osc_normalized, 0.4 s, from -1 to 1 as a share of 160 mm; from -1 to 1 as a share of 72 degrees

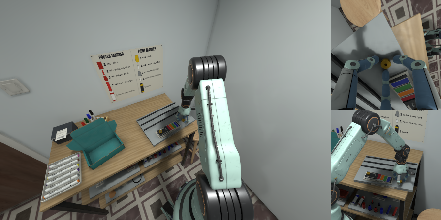R 393 -312 37, -1 0 -100, -43 90 0, 38, tips 0 -27 147, 23 14 147, -24 14 147. Base. Camera 36 159 713, 55 -45 -70, -63 -78 0

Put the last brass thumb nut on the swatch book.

[0.000, 0.000, 0.000, 0.000, 0.000, 0.000, 0.70, 0.000, 0.065, 0.000, -0.047, -0.027, 0.001, 0.047, -0.030, 0.001, 0.000, 0.000, 0.000]
